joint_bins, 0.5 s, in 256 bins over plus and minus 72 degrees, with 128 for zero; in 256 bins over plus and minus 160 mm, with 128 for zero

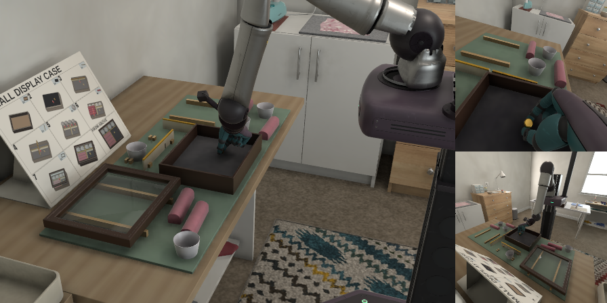R joints -14 69 -4 97 102 -37 13, 538 -49 836, 38 -2 -93, -17 -98 -4, 1, tips 16 36 124, 16 58 125, 6 45 63, -10 43 56, -22 42 51. Torso joints 819. Base. Camera 55 1248 1599, 30 -82 -49, -94 -34 0

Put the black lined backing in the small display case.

128 129 127 128 128 130 129 25 127 114 131 127 140 131 128 127 129 128 128 129 128 128 128 129 128 128 128
